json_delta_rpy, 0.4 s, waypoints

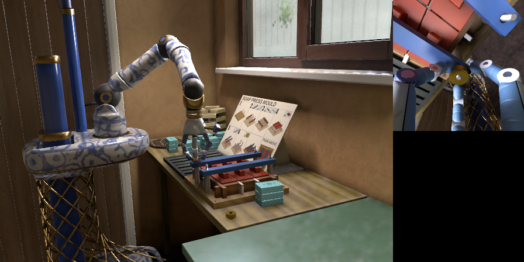R 317 -381 106, 0 0 -100, -99 -12 0, 40, tips 0 -28 147, 25 14 147, -24 14 146. Base. Camera -87 -1509 468, 33 92 -21, 94 -35 -4

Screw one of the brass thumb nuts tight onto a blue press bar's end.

{"arm": {"position": {"x": -0.1, "y": 0.2, "z": 0.3}, "rotation": {"roll": 0.5, "pitch": 0.1, "yaw": 51.2}, "thumb": {"thumb_x": 0.0, "thumb_y": 0.1, "thumb_z": 0.0}, "index": {"index_x": 0.0, "index_y": 0.1, "index_z": 0.2}, "middle": {"middle_x": -0.4, "middle_y": 0.3, "middle_z": -0.1}}, "base": {"forward": -0.1, "left": 0.1, "turn_left": 0.0}}
